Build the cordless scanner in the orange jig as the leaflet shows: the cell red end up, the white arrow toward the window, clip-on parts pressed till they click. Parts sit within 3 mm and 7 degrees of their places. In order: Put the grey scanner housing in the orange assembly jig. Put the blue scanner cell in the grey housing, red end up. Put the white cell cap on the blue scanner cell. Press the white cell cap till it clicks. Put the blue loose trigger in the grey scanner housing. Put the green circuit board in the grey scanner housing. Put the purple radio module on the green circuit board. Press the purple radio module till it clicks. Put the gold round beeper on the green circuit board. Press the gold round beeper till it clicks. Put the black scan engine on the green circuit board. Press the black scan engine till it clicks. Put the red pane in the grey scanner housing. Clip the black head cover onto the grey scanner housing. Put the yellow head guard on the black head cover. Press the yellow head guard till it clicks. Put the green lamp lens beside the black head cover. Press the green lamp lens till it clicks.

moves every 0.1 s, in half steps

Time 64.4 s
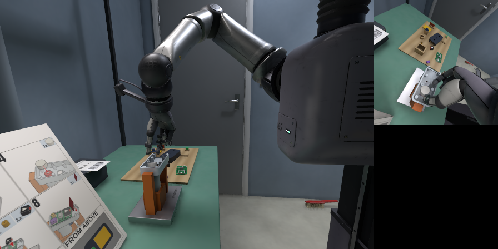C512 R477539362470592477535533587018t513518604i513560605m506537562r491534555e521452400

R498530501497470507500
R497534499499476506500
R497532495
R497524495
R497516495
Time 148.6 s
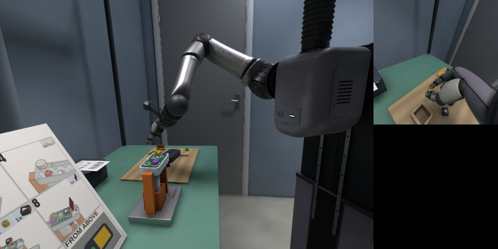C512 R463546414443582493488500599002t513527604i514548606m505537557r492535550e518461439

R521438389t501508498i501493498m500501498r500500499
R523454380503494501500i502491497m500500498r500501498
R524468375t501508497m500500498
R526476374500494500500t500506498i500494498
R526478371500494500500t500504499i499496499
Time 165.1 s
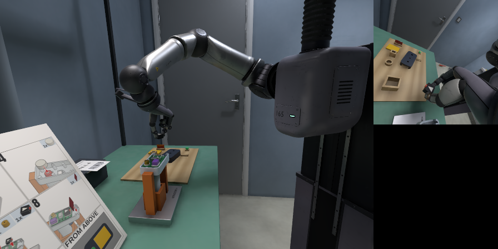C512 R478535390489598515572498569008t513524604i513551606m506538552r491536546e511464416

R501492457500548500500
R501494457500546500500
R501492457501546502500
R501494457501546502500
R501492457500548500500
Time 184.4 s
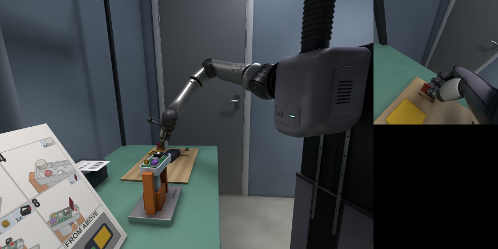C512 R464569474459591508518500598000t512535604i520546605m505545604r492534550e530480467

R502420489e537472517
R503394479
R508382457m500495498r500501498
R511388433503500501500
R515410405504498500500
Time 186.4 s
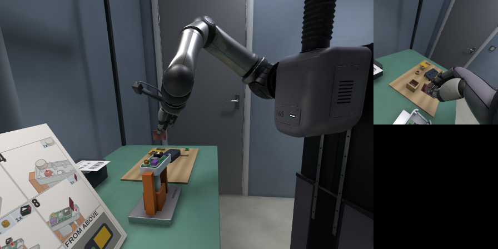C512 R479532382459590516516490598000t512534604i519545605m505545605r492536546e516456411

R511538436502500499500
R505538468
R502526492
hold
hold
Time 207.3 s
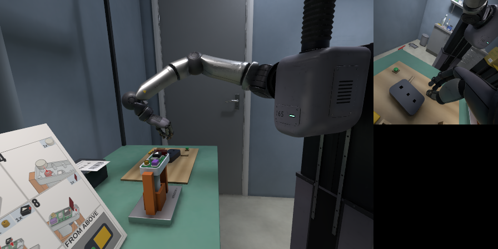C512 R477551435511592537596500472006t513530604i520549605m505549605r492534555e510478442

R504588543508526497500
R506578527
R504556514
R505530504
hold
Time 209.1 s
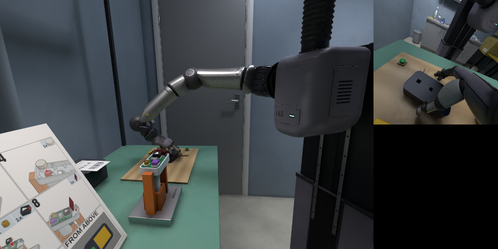C512 R479574445517591538592500460078t513494605i520585606m505585605r492534555e508492443

hold
hold
hold
Rt500503500i500498500m500495500
Rt500504500i500497500
Rt500504499i500497499m500495500
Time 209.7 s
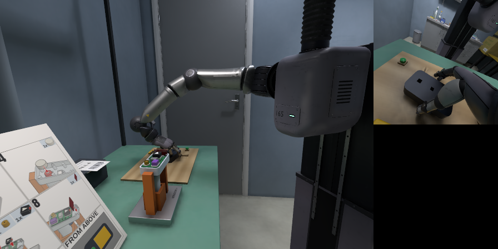C512 R480574445517591538592500460072t513497605i520583606m505581605r492534555e508492443

Rt500503499i500497499m500495500
Rt500504500i500496500m500495500
Rt500506500i500494500m500495500
Rt500506500i500494500m500495500
Rt500501500i500495500m500495500
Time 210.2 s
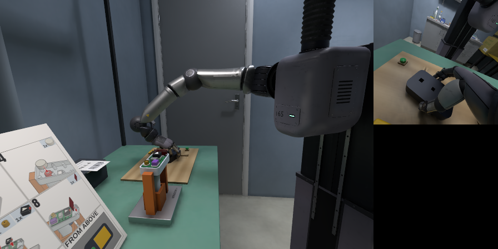C512 R480574445517591538592500460059t513503604i520575605m505574605r492534555e508492443

Ri500495500m500495500
Ri500495500m501500500
Ri500495500
Rt500515500i499495500m500494499r500500499
Rt501530497i499489499m499487498r500500497
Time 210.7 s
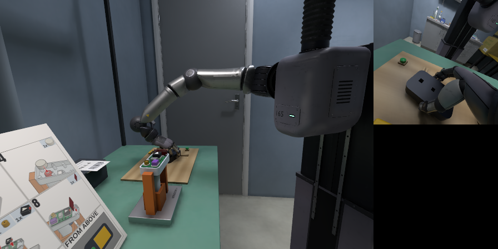C512 R480574445517591538592500460055t512503604i520571605m505570605r492534555e508492443

Rt503540492i498483498m499483496
Ri499482498
Ri499480497m500481495r500500498
Rr500500498
Rr500500498
hold
Rr500500498
hold
R502492499
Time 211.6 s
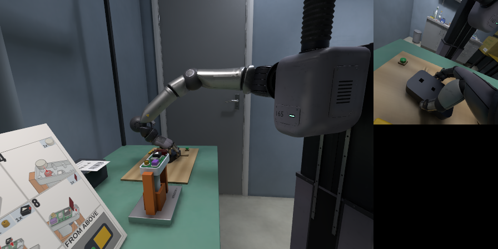C512 R480574445517591538592500460053t513505605i521571605m506570605r492534549e508492443

R502484499r500501498
R503458498
R502432496501496502500
R501404487501486502500
R502390477500476500500r500501499
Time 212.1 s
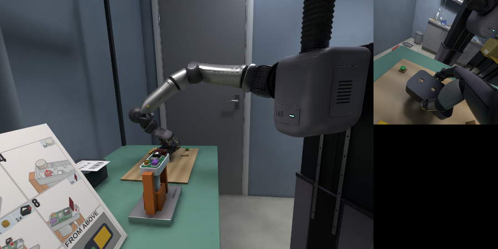C512 R479562444515591539593500464053t513505605i521571605m506570605r492535547e510485445

R504396469500466500500
R505412463502458499500
R504434462502454499500
R503448460502454499500
R503460460500454500500
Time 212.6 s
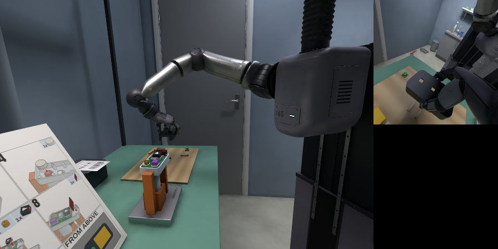C512 R479545435500591542600500498053t513505605i521571605m506570605r492536547e514471443

R503466460500454500500
R504470462500454500500
R504474462502456499500
R504478462502454499500
R501480461500454500500
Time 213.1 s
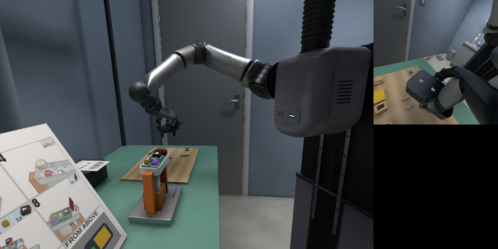C512 R479540428488590541596500529053t513505605i521571605m506570605r492536547e514467439

R501482461500454500500
R502484463500454500500
R504488462500454500500
R504490462500454500500
R502490463500454500500
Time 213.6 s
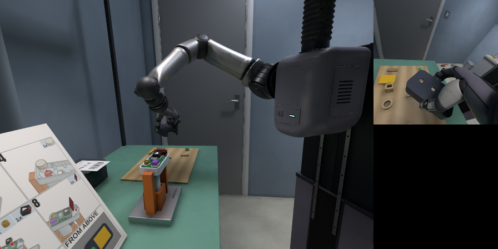C512 R479537420474590534580500560053t513505605i521571605m506570605r492536547e515462436

R502490463500454500500
R502492463500454500500
R502492463500454500500
R502494463500454500500
R502492463500454500500
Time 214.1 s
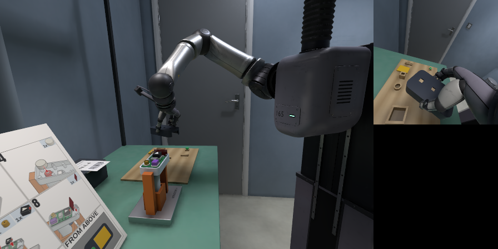C512 R479536412465591523555500584053t513505605i521571605m506570605r492536547e517459433

R502492463500454500500
R502492463498454501500t504538491i498480497m499482496
R502494463500454500500
R500494464500454500500
R500492464500454500500
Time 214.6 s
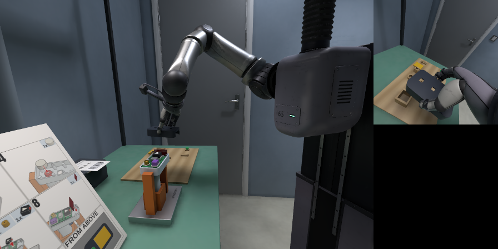C512 R478535404459591510523500597052t513505605i520571605m505570605r492536547e518456432

R499492462498454501500
R500492464498454501500
R500494464500454500500
R500494464500454500500
R500494464500454500500
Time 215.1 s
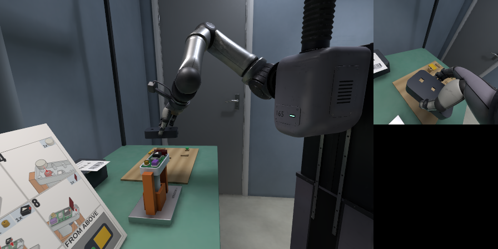C512 R478534396458591494489501599052t513505605i520571605m505570605r492536547e520454432

R499492462500454500500
R499492462500454500500
R500492464501454502500
R500494464498454501500
R499494465498454501500
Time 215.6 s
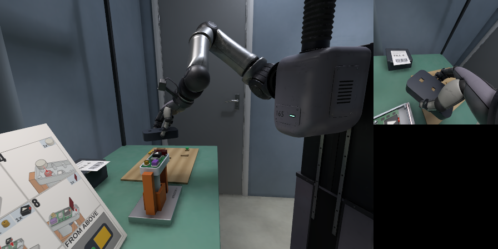C512 R478532388462590480455501589052t514505605i520571605m505570605r492536547e522453435

R498494463500454500500
R498494463500454500500
R498492463500454500500t502537491i498480497
R498492463500454500500
R498492463498454501500
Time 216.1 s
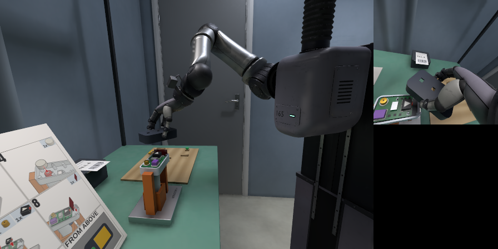C512 R477531380471590469428501569052t513505604i520571605m505570605r492536547e524453439

R498494461498454501500
R498494461498454501500
R497494462500454500500
R498494463500454500500
R498496463500454500500e500516522
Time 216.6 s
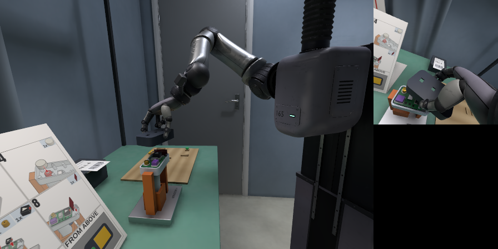C512 R477530372483590460409501541052t513505604i520571605m505570605r492536547e525454443

R498502463500454500500e495518518
R498516463500456500500
R497530469500462500500
R499540477500474500500
R500538488
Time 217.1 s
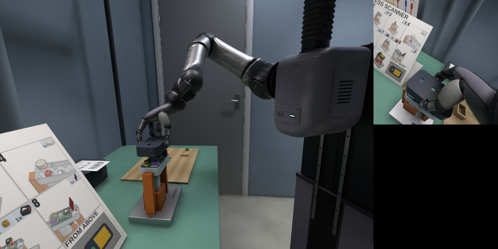C512 R477535366495590458401501514052t513505604i520571605m505570605r492536547e522459444

R501526494t501537491
hold
hold
hold
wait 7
R502500496502498499500
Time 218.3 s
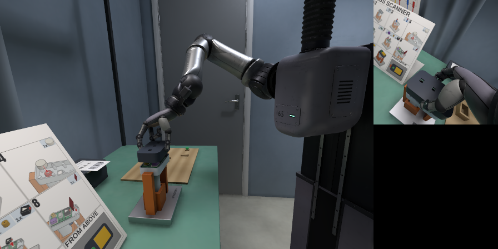C512 R477538365495590457401501513052t512505604i520571605m505570605r492536547e520460443

R501502494
hold
R501504497
R502508499
R502512499
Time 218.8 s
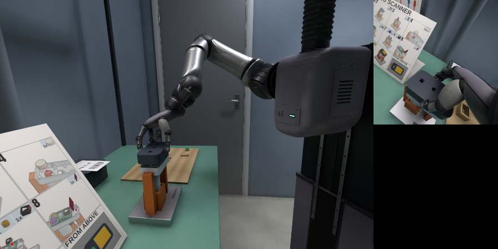C512 R477539365496591458401501512052t512505604i520571605m505570605r492536547e520461443

R502514499
R501512497t504537492
R502512499
R502512499
R502514499
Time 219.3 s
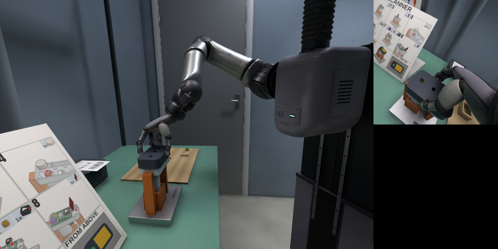C512 R477542365496591458401501512053t512505604i520571605m505570605r492536547e518462442

R503514498
R503516498502500499500
R502520496
R501524497
R501528497
